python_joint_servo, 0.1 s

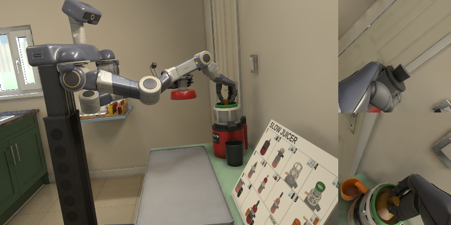R joints -6 78 -45 41 38 -71 14, 697 33 270, 0 0 -100, 93 36 0, 14, tips 15 31 124, 21 60 126, 4 61 125, -13 56 122, -28 58 109. L joints -90 66 99 119 -16 -4 40, 536 177 387, 99 -17 0, -17 -98 -4, 5, tips 16 -28 121, 23 -52 124, 4 -45 121, -12 -50 122, -26 -53 107. Torso joints 597. Base. Camera 561 -1261 502, -11 97 -20, 99 9 -10
right.servo_j([-0.101, 1.355, -0.792, 0.717, 0.656, -1.239, 0.251])
right.gripper.move(0.014)
right.move_thumb(0.015, 0.031, 0.124)
right.move_index(0.021, 0.060, 0.126)
right.move_middle(0.004, 0.061, 0.125)
right.move_ring(-0.013, 0.056, 0.122)
right.move_little(-0.028, 0.058, 0.109)
left.servo_j([-1.567, 1.145, 1.726, 2.080, -0.273, -0.076, 0.692])
left.gripper.move(0.005)
left.move_thumb(0.016, -0.028, 0.121)
left.move_index(0.023, -0.052, 0.124)
left.move_middle(0.004, -0.045, 0.121)
left.move_ring(-0.012, -0.050, 0.122)
left.move_little(-0.026, -0.053, 0.107)
torso.move(0.597)
base.move(0.000, 0.000, 0.000)

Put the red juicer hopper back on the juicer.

right.servo_j([-0.101, 1.355, -0.792, 0.717, 0.656, -1.241, 0.251])
right.gripper.move(0.000)
right.move_thumb(0.016, 0.037, 0.123)
right.move_index(0.021, 0.057, 0.125)
right.move_middle(0.004, 0.059, 0.124)
left.servo_j([-1.565, 1.150, 1.725, 2.081, -0.276, -0.078, 0.689])
left.gripper.move(0.000)
left.move_thumb(0.016, -0.050, 0.115)
left.move_index(0.020, -0.039, 0.119)
left.move_little(-0.024, -0.052, 0.106)
